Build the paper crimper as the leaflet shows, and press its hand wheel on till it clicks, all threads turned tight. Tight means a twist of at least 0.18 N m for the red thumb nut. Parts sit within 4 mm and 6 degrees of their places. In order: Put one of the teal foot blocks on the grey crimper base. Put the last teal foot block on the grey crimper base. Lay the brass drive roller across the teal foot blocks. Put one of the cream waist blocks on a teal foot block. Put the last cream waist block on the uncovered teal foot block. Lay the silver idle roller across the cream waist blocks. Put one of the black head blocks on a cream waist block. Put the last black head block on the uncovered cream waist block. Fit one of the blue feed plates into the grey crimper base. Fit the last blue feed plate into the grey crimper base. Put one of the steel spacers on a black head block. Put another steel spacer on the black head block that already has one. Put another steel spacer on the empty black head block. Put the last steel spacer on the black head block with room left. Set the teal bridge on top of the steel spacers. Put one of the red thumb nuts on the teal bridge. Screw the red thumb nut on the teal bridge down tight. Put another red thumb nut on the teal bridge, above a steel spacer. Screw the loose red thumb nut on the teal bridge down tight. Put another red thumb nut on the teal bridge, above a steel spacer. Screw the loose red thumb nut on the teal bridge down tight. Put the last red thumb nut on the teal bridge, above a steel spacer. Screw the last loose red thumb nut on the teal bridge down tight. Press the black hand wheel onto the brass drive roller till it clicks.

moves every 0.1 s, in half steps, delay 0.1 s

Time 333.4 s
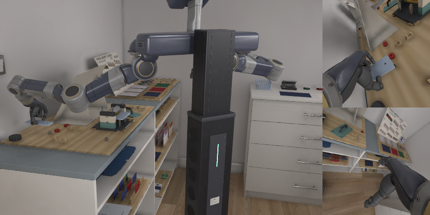C516 R559588719500600499426501567096t515475615i521619616m504619617r487620613l472616593e644565669 L357625623500600500478500402028t517482607i517423608m506455563r490457556l478458551e418580569

L567466473499486498500
L593464503499482498500e558538442
L610464523500480500500e562542449
L618464530500478500500
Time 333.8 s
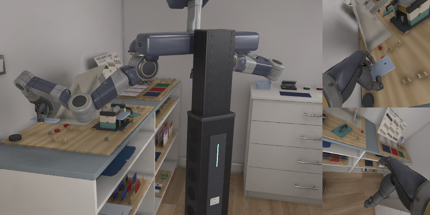C516 R559588719500600499426501567096t515475615i521619616m504619617r487620613l472616593e644565669 L368619615500600500486500401028t517482607i517423608m506455563r490457556l478458551e428587555

L619464532499478498500e556556493
L617462533501478497500e551568522
L616462531501478497500e544560526
L616464531499476498500e534538517
